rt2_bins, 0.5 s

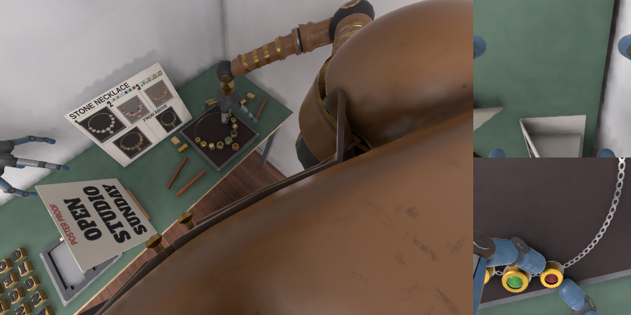R 572 -364 26, 0 0 -100, 58 -82 0, 28, tips 0 -23 162, 142 0 161, 0 24 162, -145 0 158. L 737 417 168, 2 -20 -98, 68 72 -13, 190, tips 0 105 179, 105 0 179, 0 -105 179, -105 0 179. Base. Camera 84 -36 811, 31 -25 -92, -61 -79 0

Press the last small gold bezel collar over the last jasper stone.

0 128 128 140 128 128 128 219 128 128 128 127 128 129 128 128 128 127 128 127 128 128 128 128 128 128 7 128 128 128 128 128 128 128 128 128 128 128 128 128 128 128
